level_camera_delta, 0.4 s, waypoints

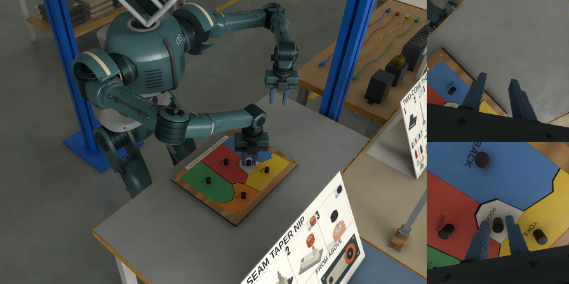R 140 1042 973, 0 100 0, 100 0 4, 25. L 249 931 1172, 0 100 0, 100 0 -4, 36. Base. Camera 1072, 1 70 72, 100 -2 0

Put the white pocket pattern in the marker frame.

R500482501500500500510 L500500500 B500500500
